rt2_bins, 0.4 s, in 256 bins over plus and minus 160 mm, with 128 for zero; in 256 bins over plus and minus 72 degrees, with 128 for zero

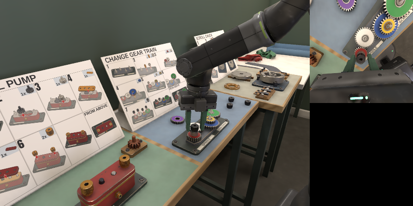R 440 24 71, 0 0 -100, -59 -81 0, 36. Camera 57 524 442, 69 -59 -42, -65 -76 -1

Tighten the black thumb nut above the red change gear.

0 127 128 128 128 128 187 254
